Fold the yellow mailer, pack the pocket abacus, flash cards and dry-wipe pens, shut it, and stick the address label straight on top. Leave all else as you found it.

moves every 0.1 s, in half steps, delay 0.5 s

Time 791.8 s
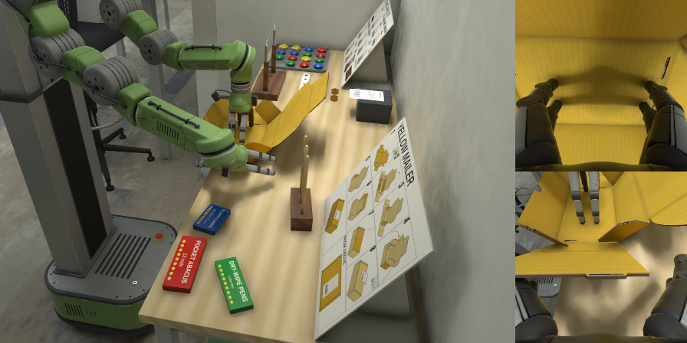C534 R485670506512565575599501483126t518399627i518602629m482602629r482398629e414607495 L486677557501600500517500599125t519571647i518430646m482429647r482570647e420622596

R492532514500492500500
R497520513500484500500
R500510513498480499500 Lt499494502
R495508514500482497500
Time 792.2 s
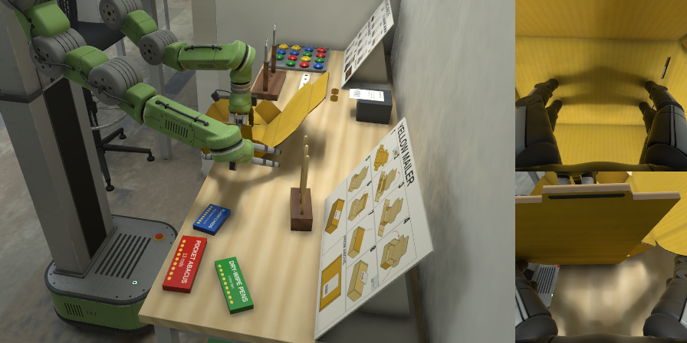C534 R489671518512562577599501484126t518399627i518603628m482602629r482398629e415609499 L486677557501600500517500599125t519571647i518430646m482429647r482571647e420622596

R480508513501488496500e486518509 Li500507503r500500501e489510504
R465510513500496493500
R460518512502500484500
R467520507504500478500 Li500506502
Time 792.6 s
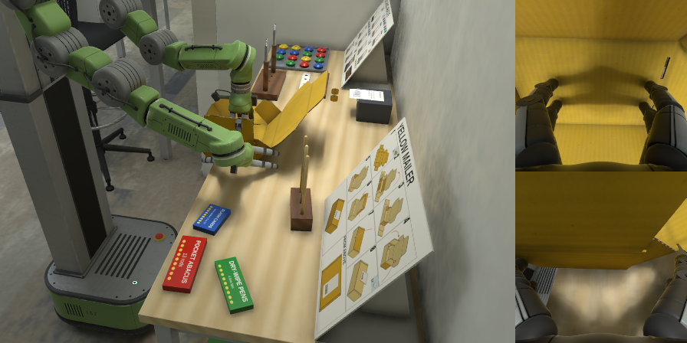C534 R487676521506561579600500492126t519399627i518602629m482602629r482398629e419609499 L486677557500600500517500599125t518571647i518430647m482429647r482570646e420622596

R480516510507504485500t499500500 Li500505502
R492510514506508495500i500498502 Lr500499500
R496506515506512499500i500497502
R496504515506512499500i500496503
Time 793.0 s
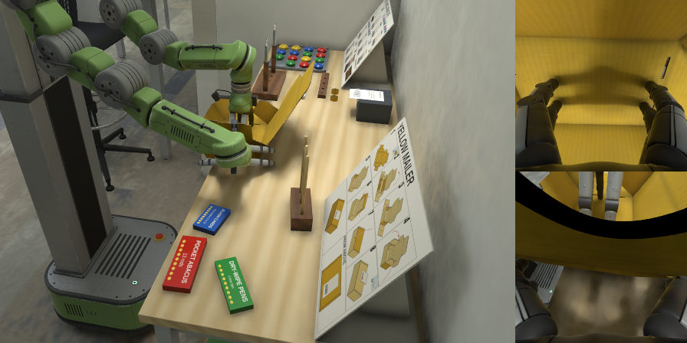C534 R482678523504561579600495499126t519399627i518603628m482602629r482398629e412614501 L486677557500600499517501599124t519571647i518431647m482429647r482571647e420622596

R498506516507512498500i500496503
R498504516506512499500 Li500505501
R497496513508506503500i500497502 Li500504501m500501500
R498488509510502507500
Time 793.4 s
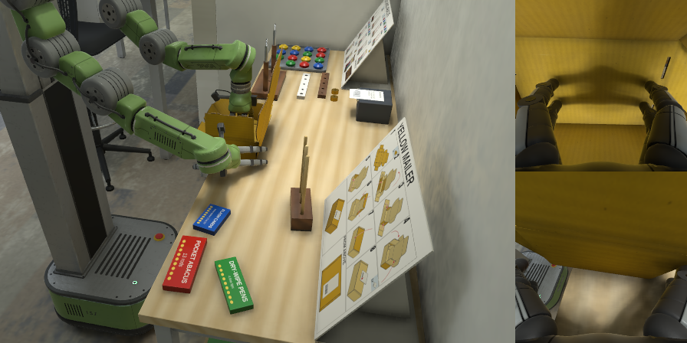C534 R479680525514556582599487492126t518399627i518604627m482602629r482398629e405618503 L486677557500600499517500599124t519571647i518430647m482429646r482571647e420622596

R502482507511498509500i500497502
R504478508510498510500 Li500504502
R505474506510498510500t501500500i500499501
R505476506510498507500
